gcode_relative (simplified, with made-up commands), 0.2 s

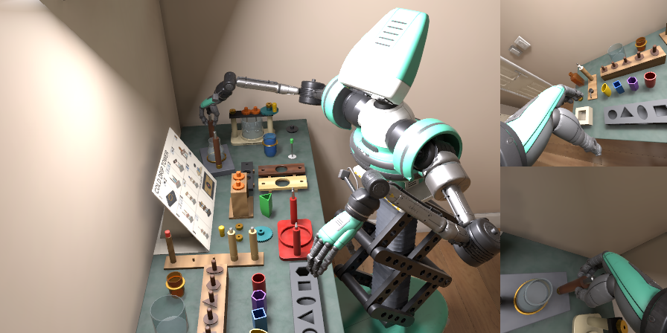R 397 -717 160, -1 0 -100, 68 -74 0, 17, tips 15 31 124, 24 63 125, 6 64 125, -10 40 59, -21 40 53. L 471 371 309, 0 0 -100, -100 0 0, 96, tips 15 12 123, 21 -106 124, 4 -106 125, -12 -107 122, -28 -104 102. Base. Camera 991 1209 1226, -31 -78 -54, -91 41 -8

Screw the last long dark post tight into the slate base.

T1 G91 G1 X1.2 Y-0.1 Z-0.1 A0.0 B0.2 C-21.7 S2.6
